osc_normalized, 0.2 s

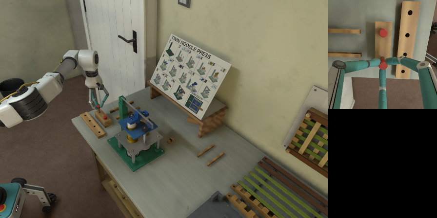R 657 217 87, 1 1 -100, -100 -3 -1, 13, tips 0 -11 198, 12 7 199, -12 7 199. Base. Camera 807 -836 929, 15 75 -64, 99 -17 4

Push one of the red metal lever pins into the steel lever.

[0.001, -0.049, 0.152, 0.073, -0.141, 0.044, 0.86, 0.000, 0.000, 0.000, 0.000, 0.000, 0.000, 0.000, 0.000, 0.000, 0.000, 0.000, 0.000]
